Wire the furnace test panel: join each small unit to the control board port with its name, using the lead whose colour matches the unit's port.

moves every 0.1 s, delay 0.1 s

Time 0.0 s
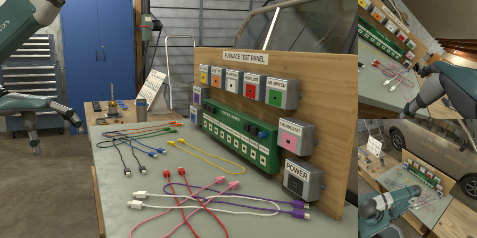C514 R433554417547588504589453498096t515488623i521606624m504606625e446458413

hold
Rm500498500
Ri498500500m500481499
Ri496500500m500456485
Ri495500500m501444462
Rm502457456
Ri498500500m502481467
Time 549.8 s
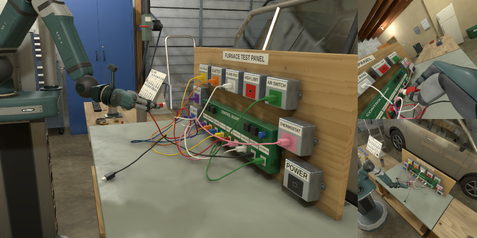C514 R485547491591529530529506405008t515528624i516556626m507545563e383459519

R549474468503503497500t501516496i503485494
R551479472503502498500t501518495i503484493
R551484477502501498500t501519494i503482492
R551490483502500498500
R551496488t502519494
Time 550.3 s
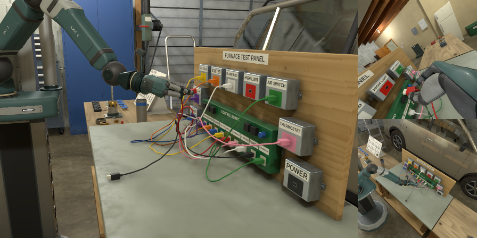C514 R512536478593524528527509404007t514528624i516555625m507545563e391468516

R548500493501499499500i503483493
R543503497500498499500
R537505500500498499500
R531506501
R526506502500499500500
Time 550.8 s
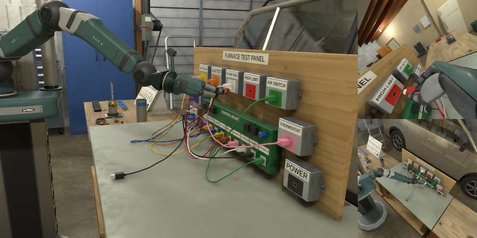C514 R534537477592523531530510405007t514528624i516555625m507545563e403484514

R519505502500499500500
R511503501t501513496i502488495
R506502501t500509498i501492497
R503501500
R502501500t501509498
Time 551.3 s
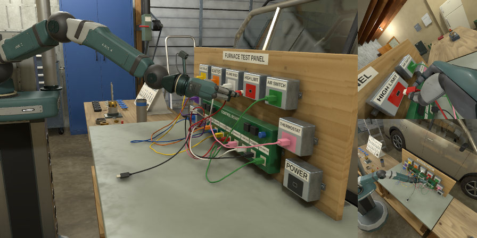C514 R540539478592523533531510405008t514527624i516556625m507545563e406491514

R501500500
hold
hold
R500500500
R500500500500500500500
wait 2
R503500501
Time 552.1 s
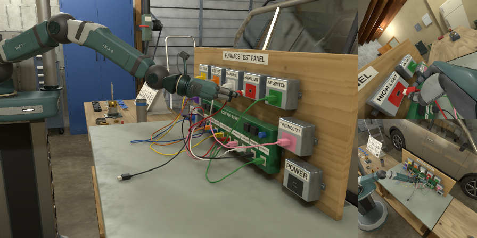C514 R541539478592523533531510406008t515527624i516556625m507545563e406491514

R507500502501500499500
R510501504502500499500
R510500504502500499500
R507500503
R505499502
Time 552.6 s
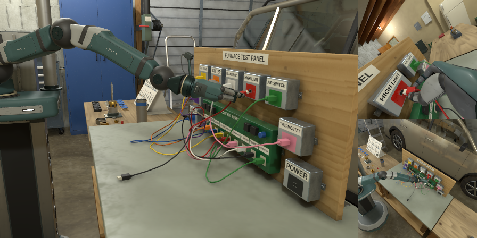C514 R545539479592521534532512406008t515527624i516556625m507545563e408496514

R504500501500500500500
R504500501
R504500501
R503499501
R502500501500500500500t500511497
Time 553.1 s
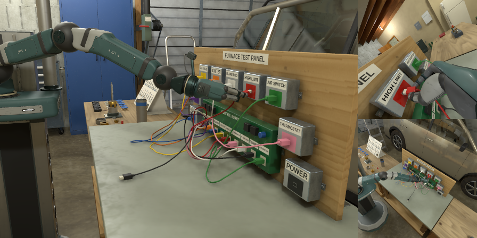C514 R547539480592521534532512406008t514527624i516556625m507545563e409498514

Rt500513497i502490497
Rt501514497i502488496
Rt502516496i503486495
Rt503517495i503484493
Rt503519494i503482492
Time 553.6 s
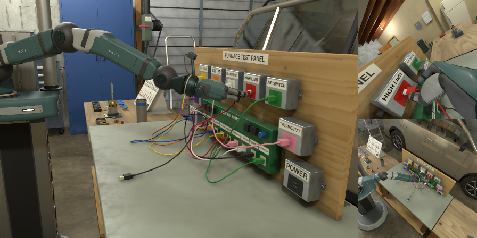C514 R547539480592521534532513406007t513528624i517556626m507545563e409499514

R502500500
R502499500i502483493
R502498500
R502496501
R503496501
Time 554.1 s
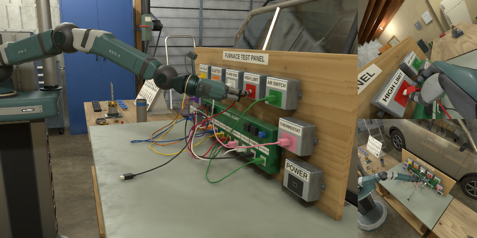C514 R547539480591521534532513406006t512529624i520555626m507545563e409499514

R503496502t505518495
R503497502
R504497502
R504498503499499499500t508518495
R503498504
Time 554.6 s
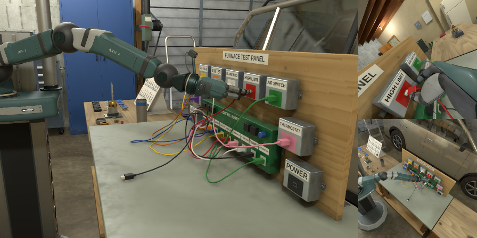C514 R547538480591521535533512406005t511530623i520555626m507545563e410499514

R502499504
R502499504
R502499505
R503499506
Rt507517495
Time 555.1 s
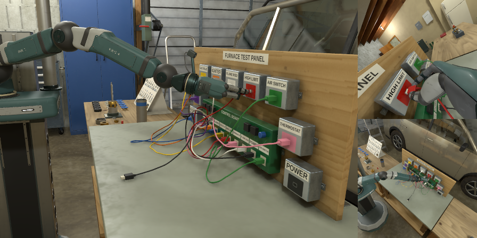C514 R547538481591521535533512406005t514530624i520557626m507545563e409498515

R504500506500499500500
hold
hold
R503498508t507521493i501476489
R502497511t508533485i504464479m500500501
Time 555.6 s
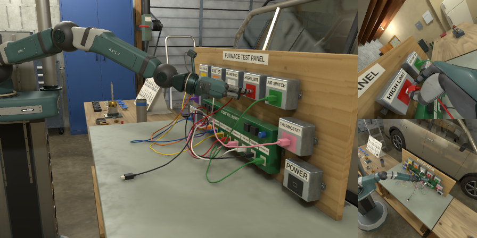C514 R547537482591521535533512406006t515530624i519557626m507545563e409497515

Rt509540479i507458472
Rt509541478
R502500510500499500500i510459473
R504500511m500500499
R505500512
R506501513
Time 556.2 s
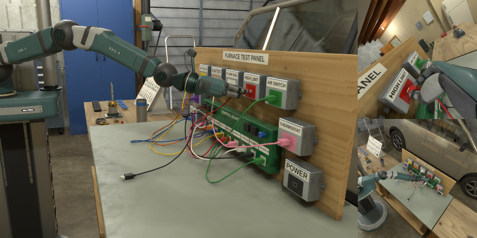C514 R547537482591521536534512407005t515532623i516558626m507545563e409497515

R506501514500498500500
R507501514t506539479i510457472
R508501514
R509501515
R510502515
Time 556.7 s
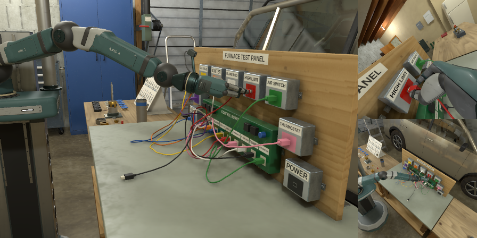C514 R548537483591521536534512407004t513533623i516559626m507545563e410498516

R510502514
R506502514
R507503514500498501500
R508503513
R508503511
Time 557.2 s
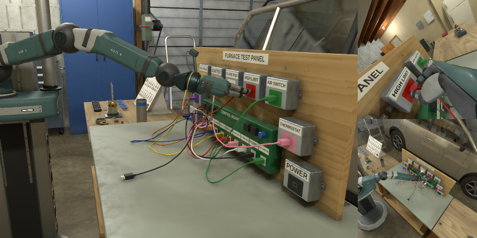C514 R549537484591521536535512407003t513535622i515561626m507545563e410499516

R509502511
R509501511
R508501514t508538479i511452470
R508502516
R509503516
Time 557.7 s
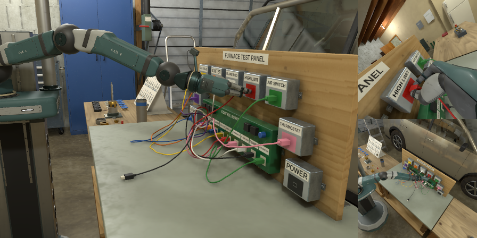C514 R549536484591521536535512407003t512535622i515561626m507545563e410499516

R508504515
R506504511500499500500
R503503508
R501502505500500500500
R499502503
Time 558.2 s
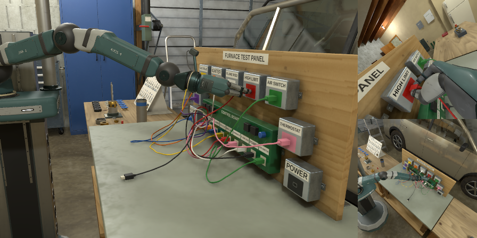C514 R549536484591521536534512407002t513536622i515562627m507545563e410498516

R499502503
R499501503
R499501503
hold
R499501503501500501500t507537481i510453473
R499501502t506528488i508462481m500500502
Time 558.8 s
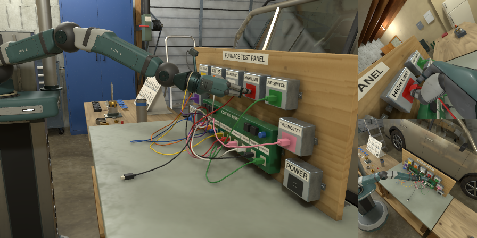C514 R549537484591521536534512407003t513535622i515561627m507545563e410498516

Rt503507498i502486494m500498507
R497499502t502493501i500505498m499499510
R494496503t502492501i499509499
R488490502t502491501i500509499m500500505
R482485502499500500500i500508500m500500503
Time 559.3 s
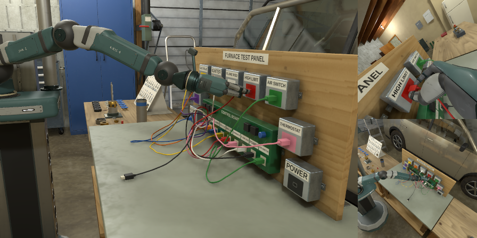C514 R546535484591521536534512407014t515527624i515567625m506544573e408494516

R472484503496500503500i500503500
R462485505493499508500
R452488508489497513500
R446494511485494517500
R444499514482491521500
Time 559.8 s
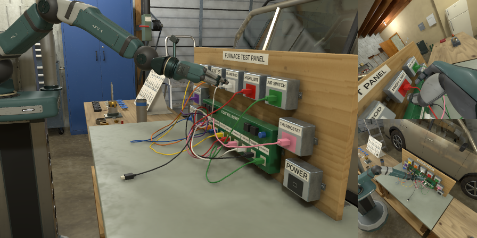C514 R528529486586537535535505407019t515524624i515571625m506544574e398475518

R446503516481489524500
R451508519479484527500
R457514521478480530500
R464519524477475532500
R469522526478470533500
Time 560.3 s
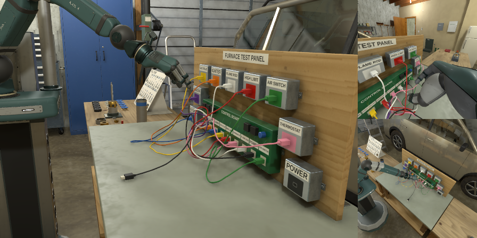C514 R501535494550581530560493420019t515524624i515571625m506544574e381457523

R471524527479466533500
R471525527481463532500
R471526528484460530500
R470527528487458529500
R470528529489456528500
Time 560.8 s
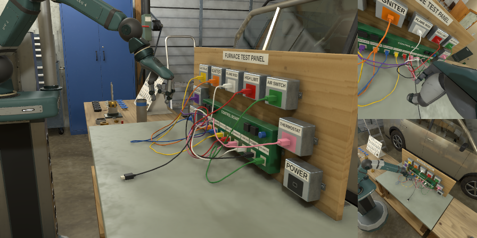C514 R481550508479598505595521478019t515523624i515571625m506544574e384458527

R469528528492454528500
R468529529495453527500
R467529529498452526500
R466528528501451525500
R466528527504451525500
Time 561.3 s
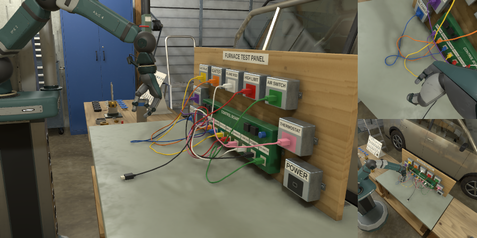C514 R463564521451579464563561548019t515524624i515571625m506544574e393466532

R468526525506455523500
R471523521508461520500
R478517515507472515500
R486511509505482510500
R493505504503491505500
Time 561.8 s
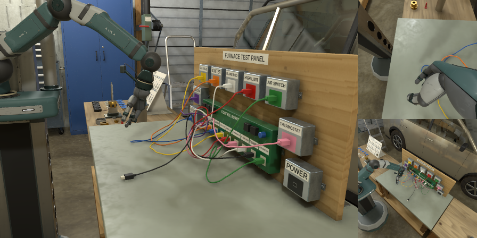C514 R450574530457570443503564576019t515524624i515571625m506544574e399473538

hold
R500500499500500501500
R500500499
hold
hold
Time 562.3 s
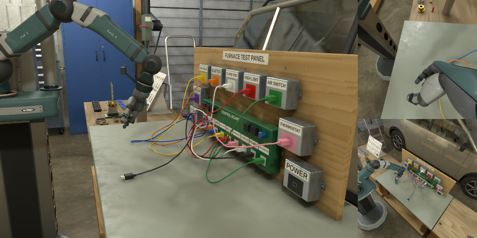C514 R449574530457570442500564577019t515524624i515571625m506544574e400473538

B507500500
B518500500
B532500499
B543500499
B553500499
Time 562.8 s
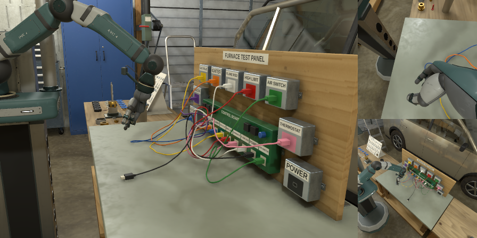C514 R453574519457570442500564577019t515524624i515571625m506544574e403473527

B560500499
B564500499
B566500499
B565500499
B560500499
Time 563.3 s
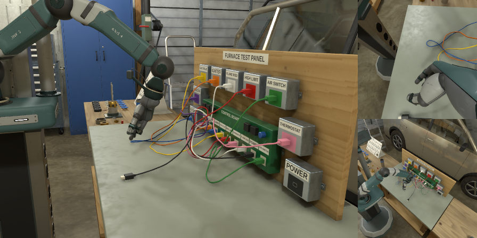C514 R463574487457570443500564577019t515524624i515571625m506544574e414473495

B553500499
B544500499
B533500499
B520500500
hold
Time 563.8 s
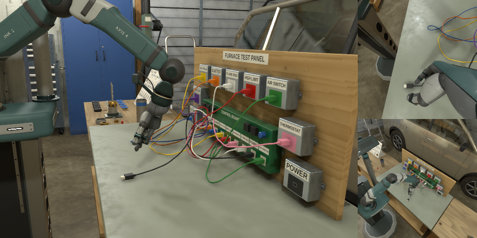C514 R470574466457570443500564577019t515524624i515571625m506544574e420473475

hold
hold
hold
hold
hold
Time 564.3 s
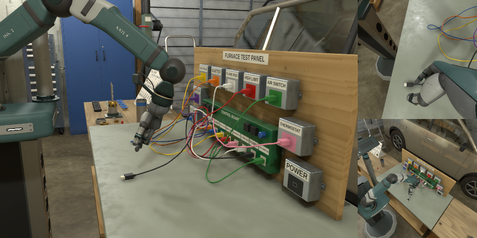C514 R470574467457570443500564577019t515524624i515571625m506544574e420473475

R498504500502495504500
R497509499504489508500
R496516499508482515500
R494521499513477520500
R493525498517474523500
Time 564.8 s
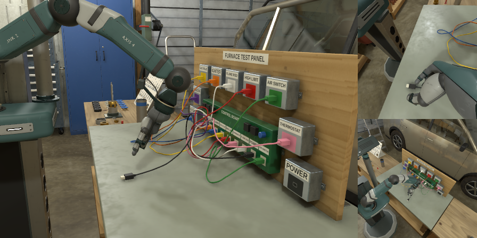C514 R468580466457568440470552580019t515524624i515571625m506544574e427484475

R493526498519475524500
R494525499518480521500
R495524500516485517500
R497520500511490511500
R498517501506495507500
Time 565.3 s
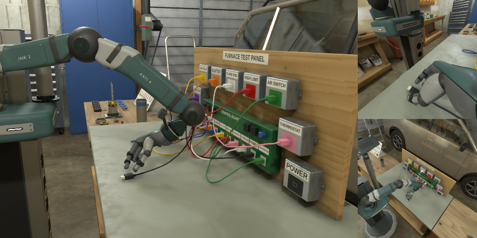C514 R465593466453570446432511573019t515524624i515571625m506544574e436507475

R499512501502498503500
R500508501501499501500
hold
R500501500t500506500i500496500
hold
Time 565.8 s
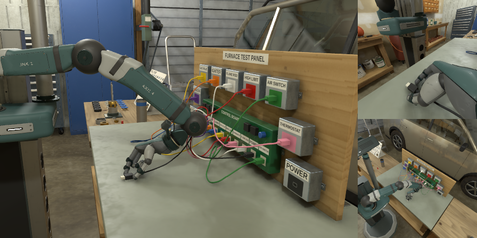C514 R465596466452570447431507572018t515524625i515570625m506544574e437512475

Rt500506500
Rt500505500i500496500
Rt500504500i500496500
Rt500504500i500496500
Rt500505500i500496500
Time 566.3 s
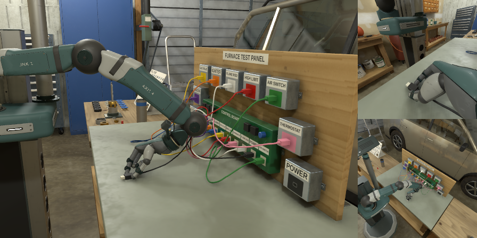C514 R465596466452570447431507572007t516532625i516565625m506544574e437512475

Rt500502499i500499499
Rt500506498i500494498m500500499
Rt500510496i501489496m500500497
Rt500506498i500493498
Rt501503499i501495499m500500497
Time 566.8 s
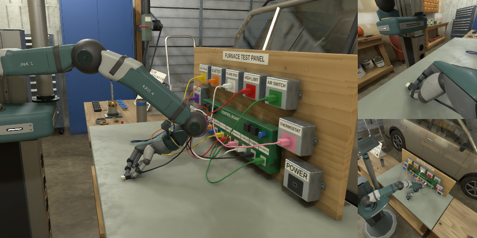C514 R465597466452570447431507572005t515534624i515564625m506544572e437512475

Ri501496499m500500497
Rt501504499m500500497
Rm500500497
hold
R500497500499501500500m500500497
R500493501497502498500
R501487505492506493500
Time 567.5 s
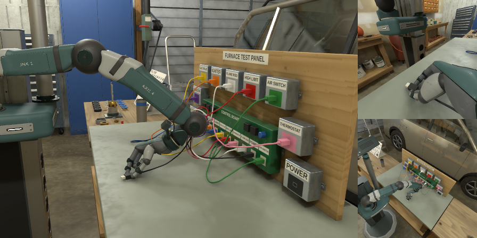C514 R465596466452569446431508572005t516533624i516564625m506544567e437510475

R504484509485511487500
R506484514478519481500
R508487517474526475500
R510491519475533472500t500505499i500495499
R511494520478537470500t500506499i500494499m500501499
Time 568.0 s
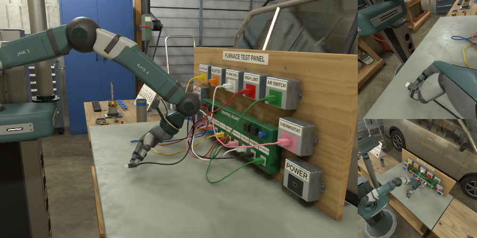C514 R468589472455564438459546578005t516533624i516564625m506544566e432495479

R512497518482541470500t501508498i501493498m500501498
R512498517487543470500t501509497i501491497
R511498515492545470500t501510497i502490497m500500498
R509497514497546470500t501511497i502489497
R507497512502546471500
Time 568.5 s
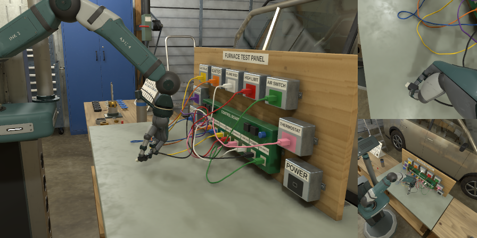C514 R474588484449576459554565553005t515534624i515563625m506545563e418471481

R505497509507546472500i501488497
R503498507511546472500
R501498506516545472500
R500499506520542473500
R500502505523539474500
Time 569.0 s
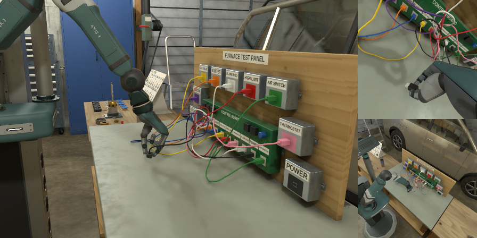C514 R477587490480598509598521493004t515535624i515563625m506545563e406459480

R499506504526535476500
R498509503527531477500
R498513502525524480500
R498516500522518484500
R499517500516513489500
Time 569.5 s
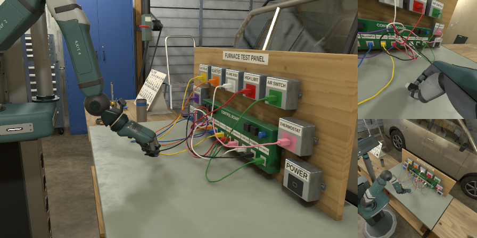C514 R478590493529584546585499447004t515535624i515563625m506545563e412464480

R500514500511508492500
R500509500t502508497i502490497
R500506500t501504498i501494498
Rt501503499i501496499m500500501
hold
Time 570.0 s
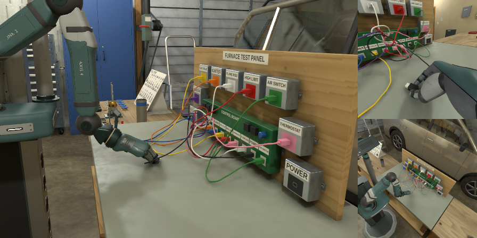C514 R478597493545571555577500436005t515534624i516563625m506545563e421474480

Rm500500502
hold
R500500499502501499500
R499503499508505492500t501503499i500497499m500500502
R497505499516509486500
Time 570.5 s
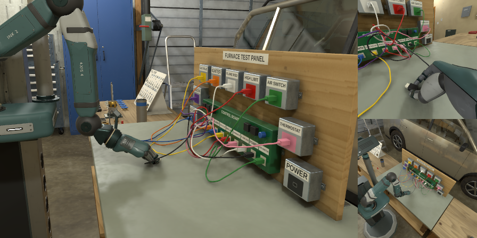C514 R478596493546570555577500436005t515534624i516564625m507544564e421474480

R496507499519509482500t500503499m500500502
R497507499518507482500
R498505499512504488500
R498503499506502495500i500496499
Rt499504499
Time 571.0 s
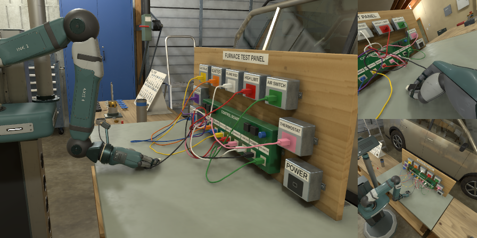C514 R478598493568538563568500427005t516534624i516564625m507544567e431493481

Ri500495499
R500501500t500506499i501494499
R500499500t500511497i502488497m500500499
R500496500t501516495i503484495m500500498
R500491500t501514495i502486495m500500497
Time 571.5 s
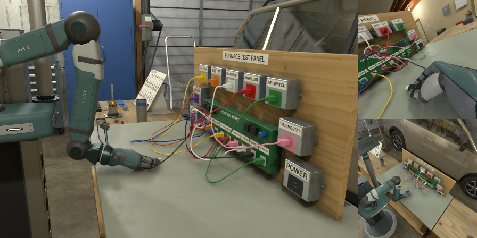C514 R478597493568537563568500426004t516535624i516563625m507544566e431492481

R501485500t501508498i501491498
R502475499500500499500t500506498i500493498m500501498
R502465498
R503457497500501499500t500507498
R505454495
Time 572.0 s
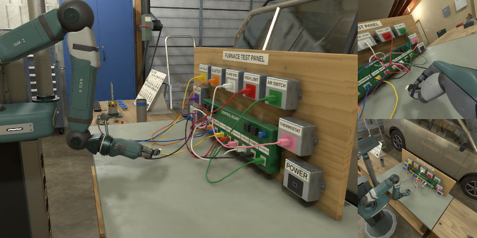C514 R479585492569537563567500426005t515534624i515563625m507545563e423478480

R508455487500503500500
R511459478500505499500
R514465468500507499500
R518471460500509499500
R521480455500510499500
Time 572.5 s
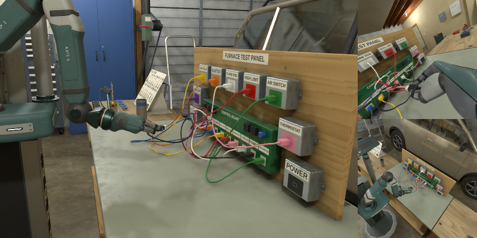C514 R484564482574536557561499421005t515534624i515563625m507545563e408461473

R523489452500510499500
R525498450500510499500t501510497i502491497
R526505449500510499500t501511497i502489497
R527511450500509499500t501513496i502487496
R528513451500508500500t501515495i502486495
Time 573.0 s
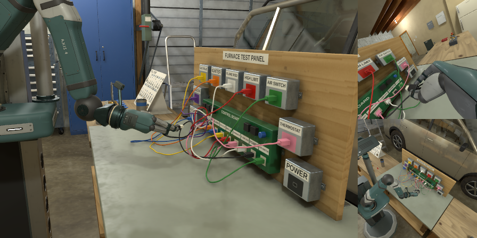C514 R498561457583534543547499412004t515535624i516563625m507545563e411465463

R530515455500507500500t501516494i502484494
R531517460500506499500t502517494i503483494
R532519464500505499500
R532520466500504500500
R533520468500503500500
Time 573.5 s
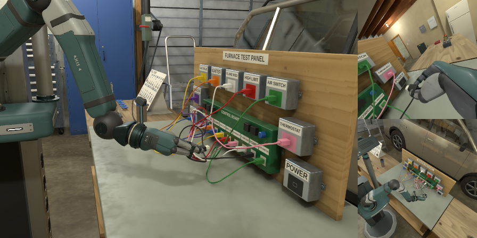C514 R515569436588533535537499407004t515535624i516562625m507545563e420478455

R533521469500503499500
R534520474
R534519480500501500500
R535518486
R536517492499499500500
